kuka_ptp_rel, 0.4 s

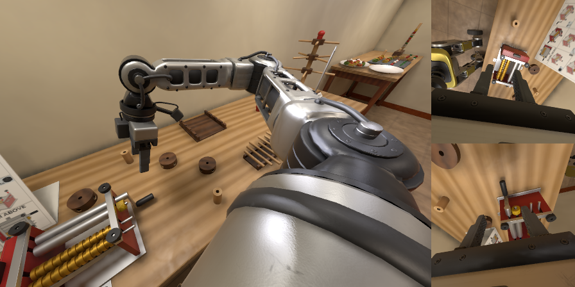R joints 91 55 -84 117 -83 78 -12, 407 -147 1040, 9 30 -95, -96 27 0, 66. L joints 138 47 -98 98 -53 111 136, 359 215 1267, 0 0 -100, 98 -17 0, 37. Torso joints 445. Base. Head -52 42. Camera 91 -66 1325, 45 -59 -67, -79 -61 0

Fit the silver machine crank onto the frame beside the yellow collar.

R: PTP_REL {A1 6.07, A2 2.57, A3 2.43, A4 -1.93, A5 6.81, A6 5.62, A7 -2.87}
R: GRIP(69.5)
